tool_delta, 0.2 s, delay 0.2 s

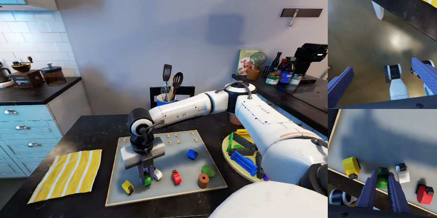R -64 473 291, 0 100 0, 90 0 43, 21. L -362 326 22, 0 100 0, 74 0 67, 128. Base. Head -42 31. Camera 526, 0 51 86, 100 0 0

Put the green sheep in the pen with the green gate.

R497536446500500481479 L500500500 B500500500
